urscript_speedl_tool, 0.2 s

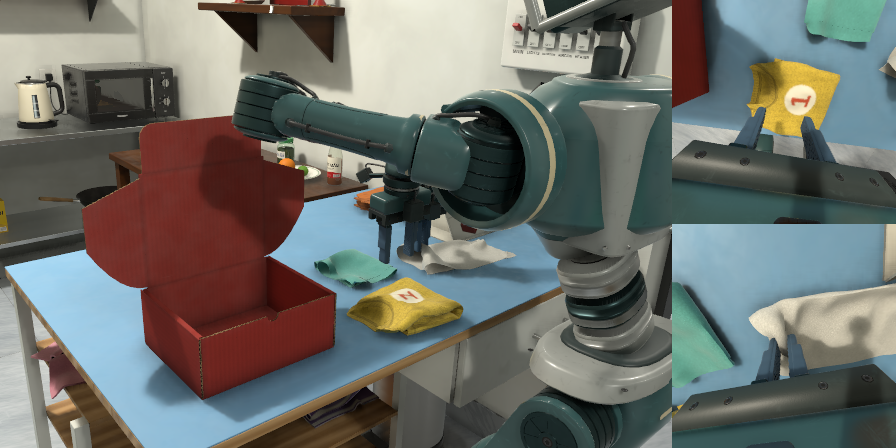R 213 524 1349, 3 100 3, 83 -4 55, 12. L 127 435 1076, 0 100 5, 80 -3 60, 50. Base. Camera 570, 1 33 94, 100 -3 0

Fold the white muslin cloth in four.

speedl(in_tool([0.002, -0.011, 0.043, 0.05, 0.00, 0.00]), a=5) # right
rq_move(240) # right
speedl(in_tool([0.000, 0.000, 0.000, 0.00, 0.00, 0.00]), a=5) # left
rq_move(139) # left
set_base([0.000, 0.000, 0.00])
